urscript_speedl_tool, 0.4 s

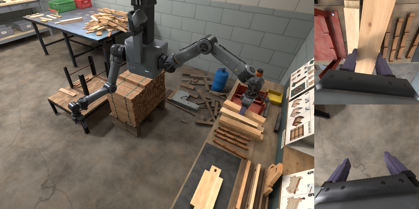R -645 1142 1009, 0 100 0, 89 0 -45, 94. L 571 754 799, 0 100 0, -70 0 -72, 49. Base. Camera 1746, 1 66 75, 100 -2 0

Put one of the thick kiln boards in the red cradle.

speedl(in_tool([0.000, 0.000, 0.000, 0.00, 0.00, 0.00]), a=5) # right
rq_move(0) # right
speedl(in_tool([0.001, -0.196, -0.029, 0.01, 0.00, 1.11]), a=5) # left
rq_move(148) # left
set_base([0.000, 0.000, 0.000])
